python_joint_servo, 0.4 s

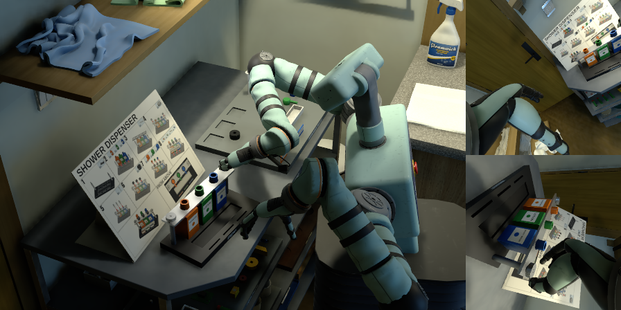R joints 112 43 -80 132 100 -136 107, 463 -60 137, 45 -57 -68, 79 61 1, 19, tips 12 18 104, 13 61 105, 5 37 63. L joints 130 131 -62 128 156 -120 72, 302 384 315, 0 0 -100, -100 0 0, 81, tips 13 10 103, 18 -89 104, 3 -90 105. Torso joints 159. Base. Camera 203 1411 1329, 13 -78 -61, -99 -15 -2
right.servo_j([1.960, 0.744, -1.398, 2.308, 1.740, -2.378, 1.859])
right.gripper.move(0.019)
right.move_thumb(0.012, 0.018, 0.104)
right.move_index(0.013, 0.061, 0.105)
right.move_middle(0.005, 0.037, 0.063)
left.servo_j([2.269, 2.295, -1.081, 2.235, 2.720, -2.093, 1.260])
left.gripper.move(0.081)
left.move_thumb(0.013, 0.010, 0.103)
left.move_index(0.018, -0.089, 0.104)
left.move_middle(0.003, -0.090, 0.105)
torso.move(0.159)
base.move(0.000, 0.000, 0.000)

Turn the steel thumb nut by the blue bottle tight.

right.servo_j([1.955, 0.721, -1.455, 2.366, 1.650, -2.438, 1.818])
right.move_thumb(0.012, 0.017, 0.104)
right.move_index(0.013, 0.061, 0.106)
